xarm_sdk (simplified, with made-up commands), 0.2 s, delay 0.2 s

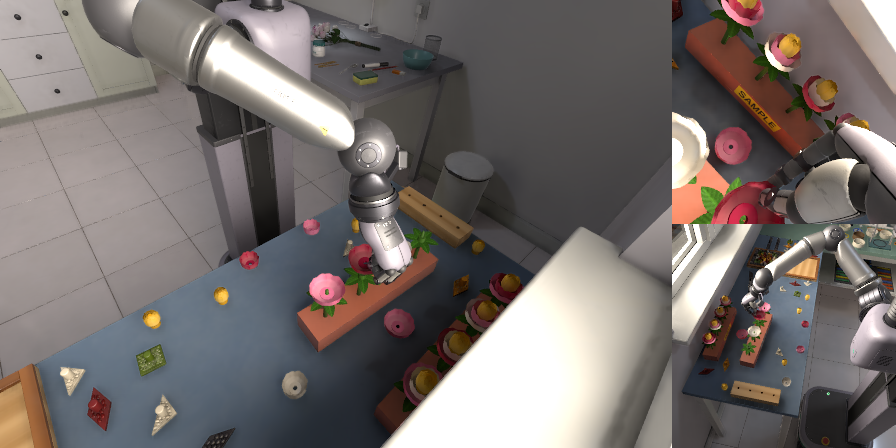R 545 -146 144, -26 2 -97, 96 -6 -26, 0, tips 12 33 104, 14 46 105, 5 37 59, -8 34 53. Base. Camera 723 -423 549, -51 50 -70, 66 75 6
arm.set_servo_cartesian([545.3, -145.9, 143.8, -165.2, -0.2, 86.3])
arm.set_gripper_position(0)
arm.move_thumb(12.4, 33.5, 104.5)
arm.move_index(13.6, 45.5, 105.4)
arm.move_middle(5.5, 36.7, 59.0)
arm.move_ring(-8.3, 34.0, 52.5)
base.move(0.0, 0.0, 0.0)

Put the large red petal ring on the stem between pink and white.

arm.set_servo_cartesian([543.9, -147.7, 133.6, -164.7, 0.3, 86.3])
arm.move_thumb(12.6, 35.6, 103.8)
arm.move_index(13.8, 43.7, 104.9)
arm.move_middle(5.5, 36.7, 58.9)
arm.move_ring(-8.3, 34.0, 53.3)
